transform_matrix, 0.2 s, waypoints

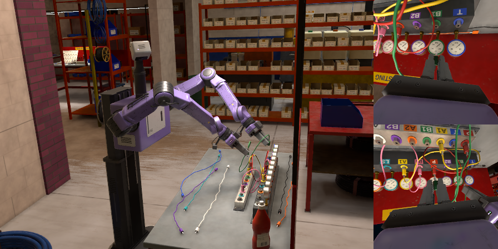R 607 54 172, 67 27 -69, -40 91 -3, 13. L 677 211 178, 73 -9 -67, 16 99 4, 13. Base. Camera 1113 -1666 859, -42 86 -29, 91 42 -5
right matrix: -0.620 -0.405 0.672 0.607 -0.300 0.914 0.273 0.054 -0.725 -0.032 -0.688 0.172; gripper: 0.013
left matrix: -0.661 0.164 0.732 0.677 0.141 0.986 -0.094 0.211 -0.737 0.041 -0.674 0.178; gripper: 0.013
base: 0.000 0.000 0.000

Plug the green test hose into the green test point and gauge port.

right matrix: -0.596 -0.385 0.705 0.610 -0.256 0.923 0.288 0.043 -0.761 -0.009 -0.648 0.124; gripper: 0.000
left matrix: -0.640 0.131 0.757 0.677 0.082 0.991 -0.102 0.204 -0.764 -0.003 -0.645 0.145; gripper: 0.000
